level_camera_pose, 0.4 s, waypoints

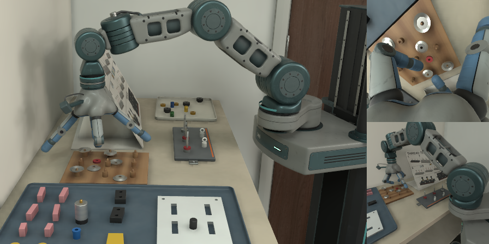R -195 452 1117, 5 100 2, -24 0 97, 31, tips 0 -25 128, 124 0 138, 0 25 128, -124 0 138. Base. Camera 504, 1 32 95, 100 -4 0
R451613529505600502476500597031t500500500i500500500m500500500r500500500 B500500500

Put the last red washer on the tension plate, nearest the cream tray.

R451625530505600501475500597032
